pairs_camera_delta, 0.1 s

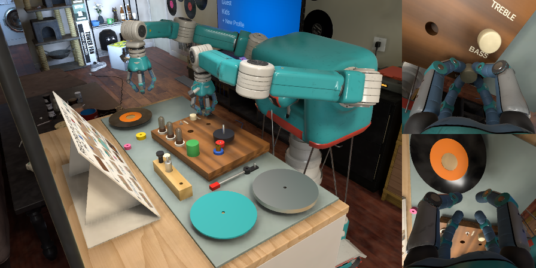R -219 -171 1237, 6 87 49, 99 -10 6, 31, tips 0 -22 123, 22 0 123, 0 22 123, -22 0 123. L 14 -83 1217, 5 87 50, -95 20 -24, 17, tips 0 15 121, 15 0 121, 0 -15 122, -15 0 122. Base. Camera 584, -6 -87 -49

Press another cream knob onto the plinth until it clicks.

R: position x=+0 y=+0 z=+0 grip=-1 thumb thumb_x=+0 thumb_y=+0 thumb_z=+0 index index_x=+0 index_y=+0 index_z=+0 middle middle_x=+0 middle_y=+0 middle_z=+0 ring ring_x=+1 ring_y=+0 ring_z=-1 | L: position x=+0 y=-1 z=+0 rotation rx=-0.1 ry=-0.1 rz=+0.0 grip=-15 thumb thumb_x=+0 thumb_y=-12 thumb_z=-7 index index_x=-18 index_y=+0 index_z=-10 middle middle_x=+0 middle_y=+19 middle_z=-11 ring ring_x=+18 ring_y=+0 ring_z=-11 | base forward=+0 left=+0 turn_left=+0.0
